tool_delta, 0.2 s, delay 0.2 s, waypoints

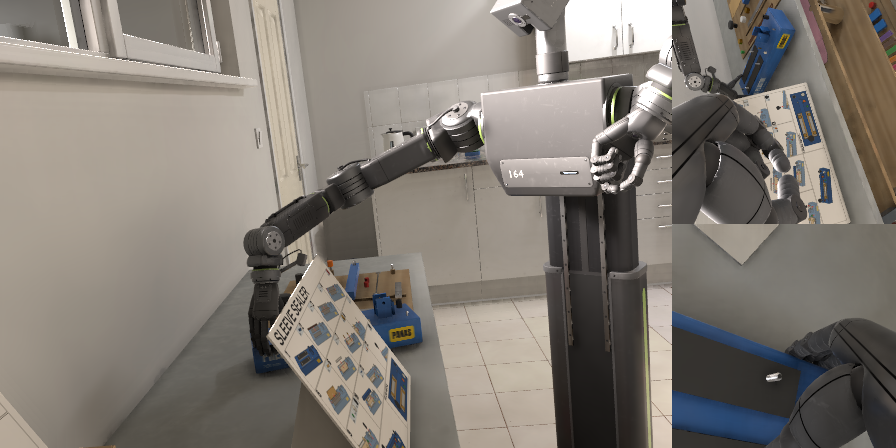R -185 466 1305, 6 94 32, -18 33 -93, 81, tips 13 -11 103, 18 90 104, 3 95 104, -10 98 99, -24 88 86. L 378 169 883, -40 82 -41, 45 -21 -87, 0, tips 15 -31 90, 16 -48 92, 5 -37 63, -9 -34 56, -18 -33 50. Base. Camera 535, -2 18 98, 99 13 0

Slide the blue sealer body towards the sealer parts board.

R487467513501505513494t500500500i499497501m499489502r498483505l500498501 L500499499500500500501t500500500i499500500m500500500r500501500l500500501 B500500500
